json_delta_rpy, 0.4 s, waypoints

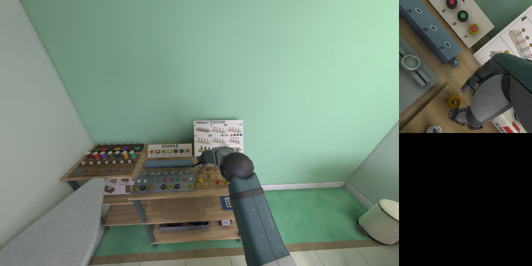R 714 230 44, 0 0 -100, 95 31 0, 20, tips 15 22 125, 15 71 126, 6 43 74. Camera 29 180 764, 85 7 -52, 8 -100 0

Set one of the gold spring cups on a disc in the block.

{"arm": {"position": {"x": 0.2, "y": 0.3, "z": -18.5}, "rotation": {"roll": 0.0, "pitch": 0.3, "yaw": 0.0}, "grip": 0.00, "thumb": {"thumb_x": 0.1, "thumb_y": 7.3, "thumb_z": 0.0}, "index": {"index_x": 0.5, "index_y": -12.5, "index_z": 0.1}, "middle": {"middle_x": 0.0, "middle_y": 0.1, "middle_z": 0.2}}}
